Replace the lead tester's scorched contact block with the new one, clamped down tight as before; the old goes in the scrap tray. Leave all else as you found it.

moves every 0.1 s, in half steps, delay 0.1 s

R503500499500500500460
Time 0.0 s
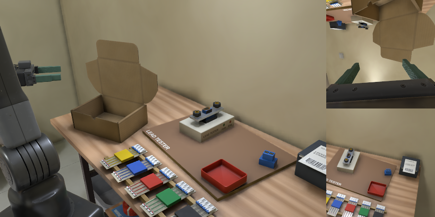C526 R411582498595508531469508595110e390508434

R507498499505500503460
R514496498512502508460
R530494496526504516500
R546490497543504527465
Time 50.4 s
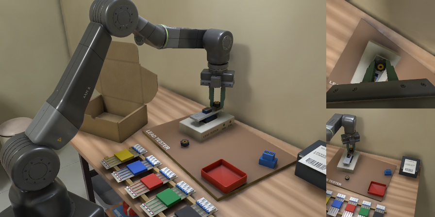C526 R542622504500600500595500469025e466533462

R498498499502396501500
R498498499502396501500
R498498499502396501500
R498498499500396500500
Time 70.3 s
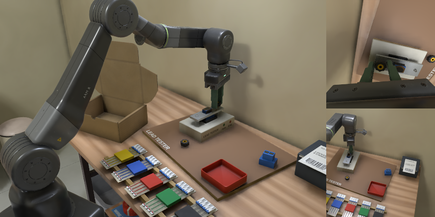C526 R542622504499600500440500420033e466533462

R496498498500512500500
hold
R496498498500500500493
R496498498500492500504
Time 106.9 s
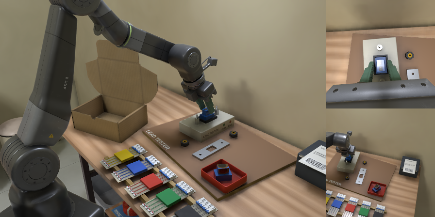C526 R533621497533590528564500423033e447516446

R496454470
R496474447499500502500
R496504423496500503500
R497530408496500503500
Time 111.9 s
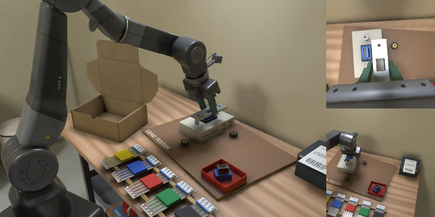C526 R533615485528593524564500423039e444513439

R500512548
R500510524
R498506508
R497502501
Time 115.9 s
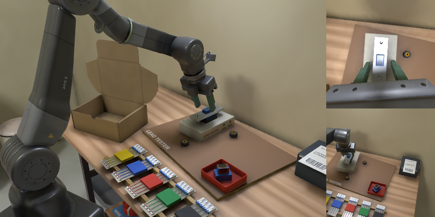C526 R531619494526594522574495433052e446515445

R444504432471426504500
R439518423472422507489
R441530424474420508500
R447538433478422510500
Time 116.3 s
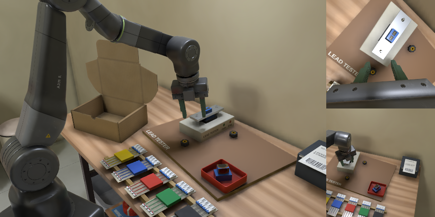C526 R519620479512599511599489490052e442512440

R458546452482428511500
R472548469484438510500
R485540484489456508500
R494528493496472505500
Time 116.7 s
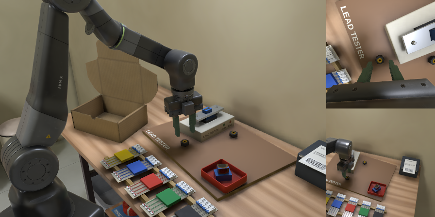C526 R511630470502600502592498540041e444513440

R497514496497486501500
hold
R497498501500500500500
hold
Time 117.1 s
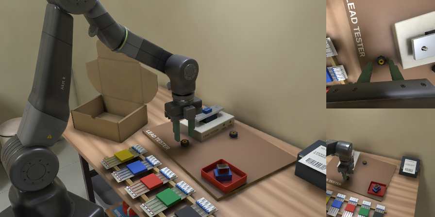C526 R511633469500600500588500548041e446514442

R500500500
R500506500
R500514500
R500522500
R500526500
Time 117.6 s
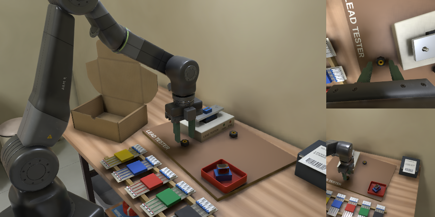C526 R511634469500600500588500548041e447515442

R498520499
R498512499
hold
R497500501
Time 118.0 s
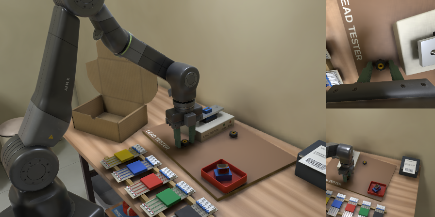C526 R512639469500600500588500548041e449516444

R497500501500500500478
hold
hold
hold
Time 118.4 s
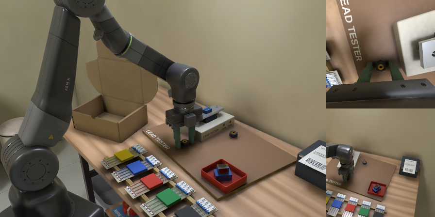C526 R511639469500600500588500548041e450516444

hold
hold
hold
R498498499500500500493
R498498499500500500504
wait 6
R500490500500496500500
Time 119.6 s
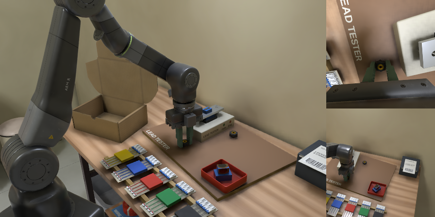C526 R511639469500600500588500548025e450516444

R499480502500488500500
R502462505500470500500
R505446509500450500500
R508434515500430500500
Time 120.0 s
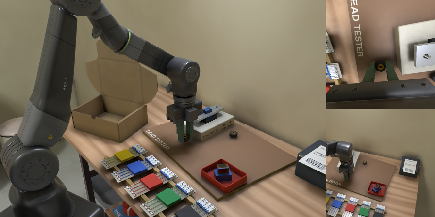C526 R512635470500600500582500558025e448515443

R513428524500416500500
R521436536502410501500
R527448546502408501500
R533470553500410500500
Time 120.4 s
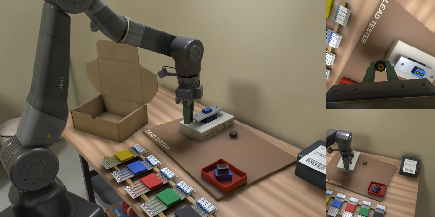C526 R516620477500600500527500596025e444513441

R532488555501418498500
R526504543501436498500
R518512528502454501500
R508512515502476501500
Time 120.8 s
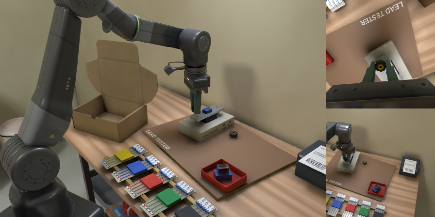C526 R522618487500600500473500596025e449517447

R500508504500492500500
R497502501501498498500
hold
R498498499
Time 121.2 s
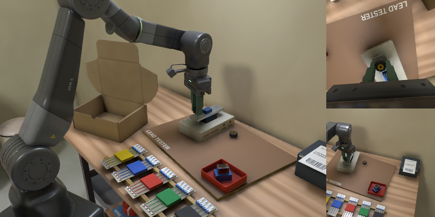C526 R523620488500600500466500594025e451518449

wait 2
R496500498
R496504498
R498506499
R498508499
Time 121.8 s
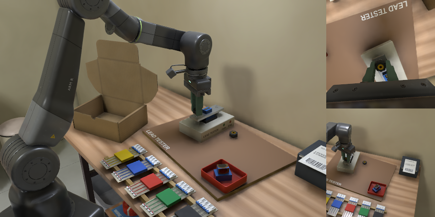C526 R523620488500600500466500594025e451518449

hold
R498502499
hold
hold
R498500499500546500500
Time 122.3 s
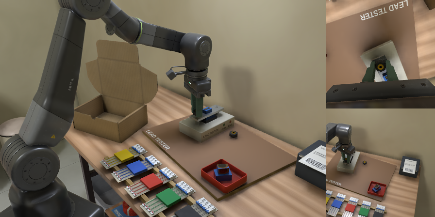C526 R523621488500600500466500594025e451519449

R498500499500592500500
R498500499500610500500
R498500499500612500500
R498500499500612500500
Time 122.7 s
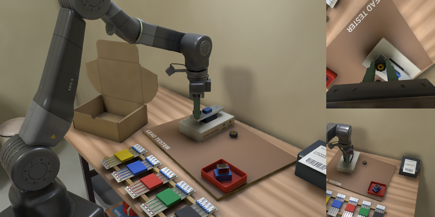C526 R523621488500600500519500598025e451519450

R499500497500610500500
R499500497500610500500
R499500497500612500500
R499500497500612500500
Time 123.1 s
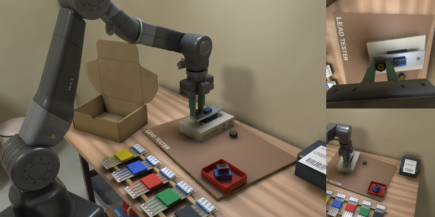C526 R523621488500600501580500560025e451519449

R497500496500612500500
R497500496499612502500
R497500496499612502500
R496500498500612500500
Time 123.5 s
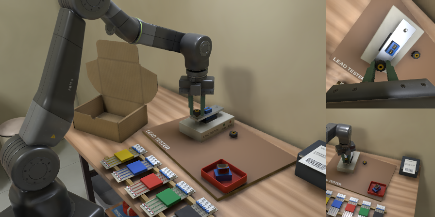C526 R523621488500600501596500471025e451519449

R496500498499612502500
R496500498499610502500
R496500498500610500500
R496500498499612502500
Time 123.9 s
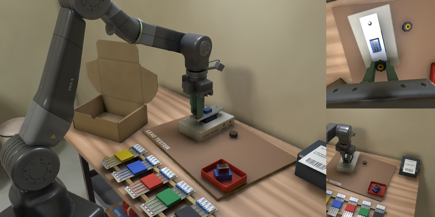C526 R523621488500600500542500409025e451519449

R496500498499612502500
R496500498500612500500
R496500498500612500500
R496500498500612500500
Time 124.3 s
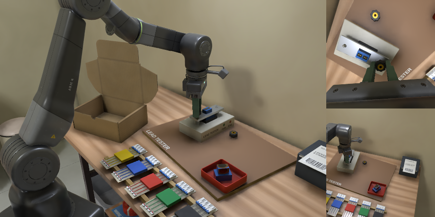C526 R523622488500600500461500408025e451519449

R496500498500610500500
R498500499500610500500
R498500499500612500500
R498500499500612500500
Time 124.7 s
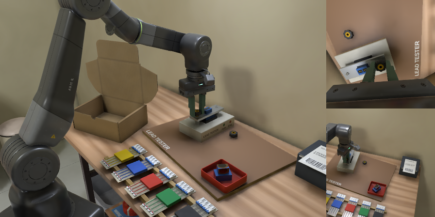C526 R523622488500600500406500467025e451519449

R498500499500608500510
R498500499500592500508
R498500499500570500500
R498500499500538500500
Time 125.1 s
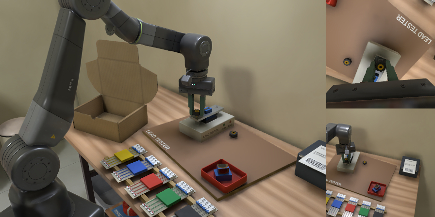C526 R523622488500600500409500542025e451519450

R498500499500512500500
R498498499500502500500
hold
hold
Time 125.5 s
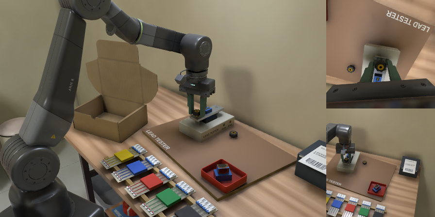C526 R523622488500600500418500558033e451519450

hold
R498498499500454500500
R498498499500406500500
R498498499500390500500
R496498498502390501500
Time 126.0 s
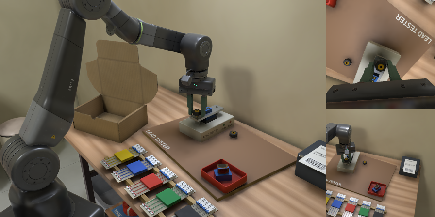C526 R523622488500600500404500527033e451519450

R496498498502388501500
R498498499500388500500
R498498499500388500500
R498498499500388500500
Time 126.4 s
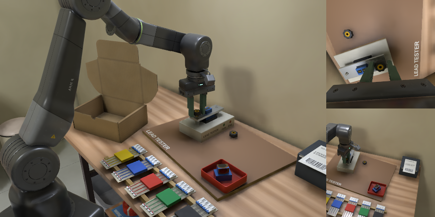C526 R523622488500600500410500456033e451519450

R498498499500388500500
R498498499500388500500
R498498499502390501500
R498498499502390501500
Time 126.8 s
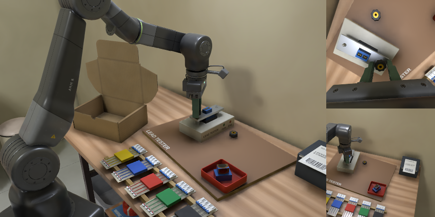C526 R523622488500600500483500401033e451519450

R498498499500388500500
R498498499501388498500
R498500499500388500500
R496498498500390500500
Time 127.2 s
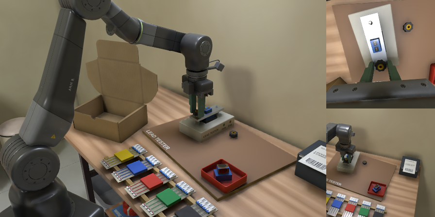C526 R523622488500600500562500421033e451519450

R498498499500390500500
R498498499500388500500
R498498499500388500500
R498498499500388500500
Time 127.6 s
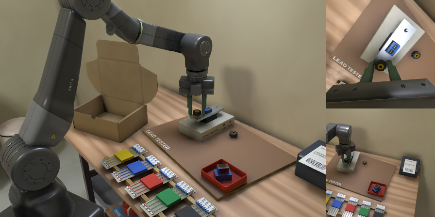C526 R523622488500600500598500482033e451519450

R498498499502388501500
R498498499502388501500
R498498499501390498500
R498498499501390498500
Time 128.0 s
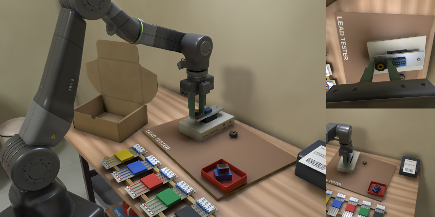C526 R523622488499600500572500569033e452519450

R496498498500388500500
R498498499500394500487
R498498499500422500500
R498498499500454500500
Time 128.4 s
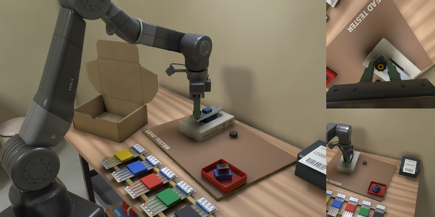C526 R523621488500600500508500600033e451519450

R498500499500480500500
hold
hold
R498500499500506500500
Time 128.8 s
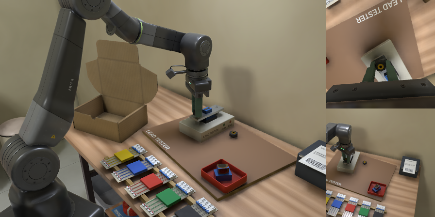C526 R523621488500600500478500597025e451519450

R498500499500546500493
R498500499501588498504
R498500499500608500500
R498500499500612500500
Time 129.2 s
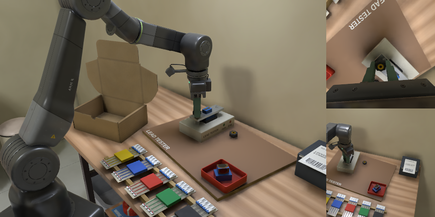C526 R523621488500600500511500599025e451519450

R498500499500612500500
R498500499500610500500
R498500499498610499500
R498500499500612500500
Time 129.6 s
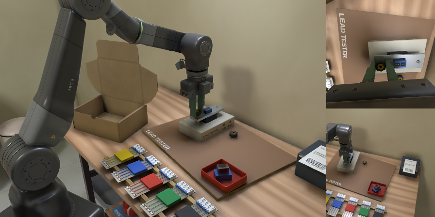C526 R523621488500600500581500559025e451519450

R498500499500612500500
R498500499498612499500
R498500499498612499500
R498500499500612500500
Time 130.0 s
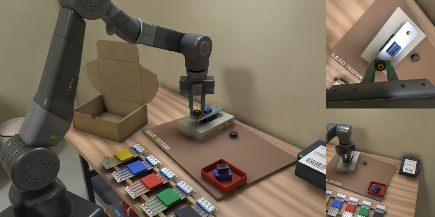C526 R523621488500600500599500490025e451519450

R498500499500610500500
R496500498500610500500
R496500498499612502500
R496500498499612502500
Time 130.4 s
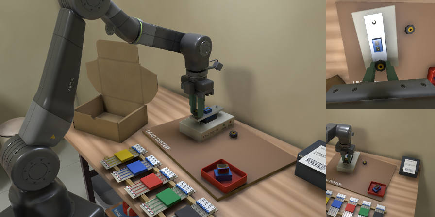C526 R523622488500600501551500414025e451519449

R496500498500612500500
R498500499500612500500
R498500499499612502500
R498500499499612502500
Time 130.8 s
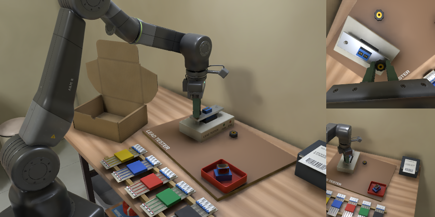C526 R523622488500600500469501405025e451519449

R498500499499612502500
R498500499499610502500
R498500499499610502500
R498500499499612502500
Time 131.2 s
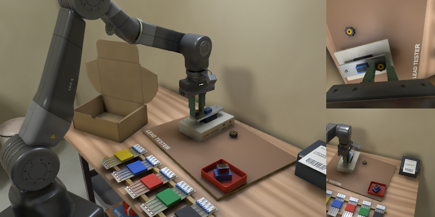C526 R523622488500600500409501459025e451519449

R498500499500612500500
R498500499500606500510
R498500499500578500508
R498500499500546500500
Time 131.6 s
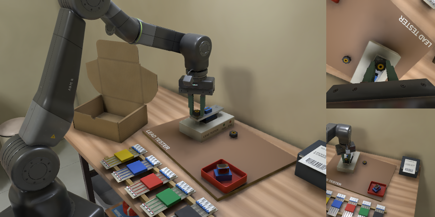C526 R523622488500600500408500538025e451519450

R498500499500522500500
hold
hold
hold
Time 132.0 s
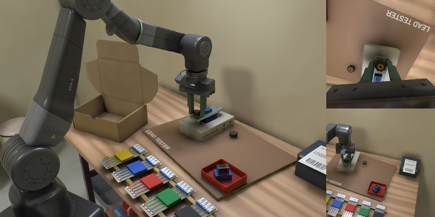C526 R523622488500600500418500558033e451519450

hold
hold
R496498498500452500500
R498498499500406500500
R498498499500390500500
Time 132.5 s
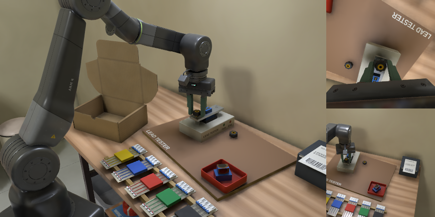C526 R523622488500600500407500536033e451519450

R498498499500390500500
R498498499502388501500
R498498499502388501500
R498498499500390500500
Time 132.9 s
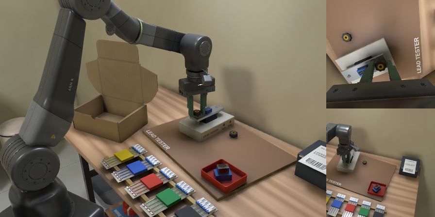C526 R523622488500600500406500465033e451519450

R498498499500390500500
R498498499500388500500
R496498498500388500500
R496498498500388500500
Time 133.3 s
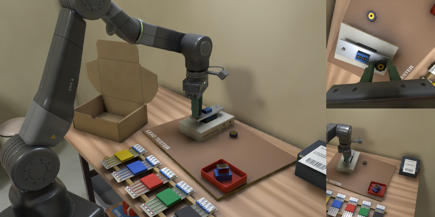C526 R523622488500600500473500404033e451519450

R498498499500388500500
R498500499500388500500
R498500499500390500500
R498498499500390500500
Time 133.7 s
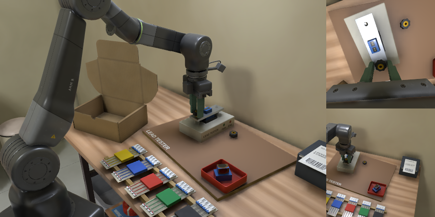C526 R523622488500600500544500410033e451519450

R498498499500388500500
R498498499500388500500
R498498499502388501500
R498498499502388501500
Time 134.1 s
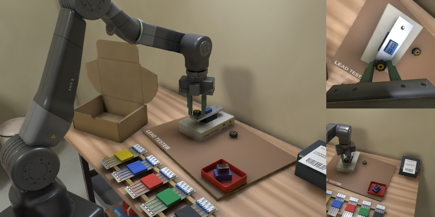C526 R523622488500600500598500483033e451519450

R499498497500390500500
R498498499501390498500
R498498499501388498500
R496498498500388500500
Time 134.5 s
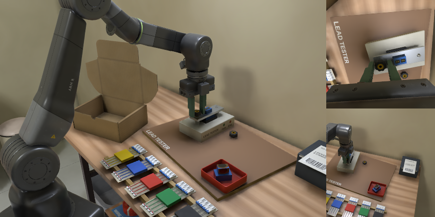C526 R523622488500600500579500561033e451519450

R498500499500388500500
R498500499500388500500
R498498499500394500487
R498498499500422500500
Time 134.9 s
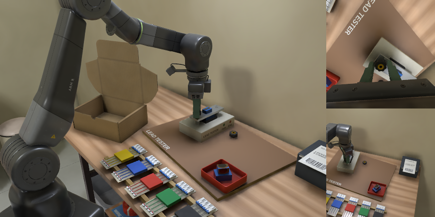C526 R523622488500600500508500600033e451519450

R498498499502456501500
R498498499502480501500
hold
hold
